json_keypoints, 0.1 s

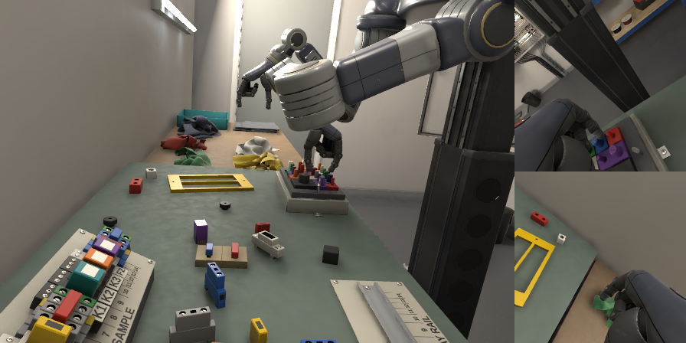R 401 -354 1064, 0 0 -100, 100 1 0, 53, tips 15 -2 125, 15 90 125, 6 43 74, -10 40 66, -21 39 59. L 238 -37 955, 0 0 -100, 100 7 0, 27, tips 15 -16 125, 15 -72 126, 6 -43 74, -10 -40 66, -21 -39 60. Base. Camera 470 817 1179, -8 -96 -28, -99 6 8
{"right": {"points": [401.1, -354.6, 1184.5, 363.9, -354.4, 1064.6, 437.2, -353.8, 1064.3], "thumb": [15.3, -1.7, 124.6], "index": [15.2, 89.8, 125.4], "middle": [6.1, 43.4, 74.4], "ring": [-9.8, 40.3, 66.0], "little": [-21.3, 39.1, 59.4]}, "left": {"points": [238.3, -37.0, 1075.5, 261.2, -35.0, 955.4, 214.6, -38.3, 955.6], "thumb": [15.0, -16.0, 125.0], "index": [15.0, -72.3, 125.7], "middle": [6.1, -43.3, 74.2], "ring": [-9.7, -39.9, 66.1], "little": [-20.9, -38.7, 59.8]}, "base": [0.0, 0.0, 0.000]}

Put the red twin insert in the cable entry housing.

{"right": {"points": [435.3, -322.8, 1167.5, 404.9, -323.3, 1047.7, 464.7, -321.8, 1047.4], "thumb": [15.3, 9.7, 124.5], "index": [15.2, 78.9, 125.5], "middle": [6.1, 43.3, 74.0], "ring": [-9.9, 40.0, 66.4], "little": [-21.0, 39.1, 59.4]}, "left": {"points": [242.5, -12.1, 1083.0, 263.1, -7.0, 962.9, 220.8, -16.4, 963.1], "thumb": [15.0, -20.1, 125.0], "index": [14.9, -72.0, 125.7], "middle": [5.7, -43.5, 74.2], "ring": [-9.7, -40.0, 65.8], "little": [-20.6, -38.6, 59.8]}, "base": [0.0, -0.1, 0.000]}
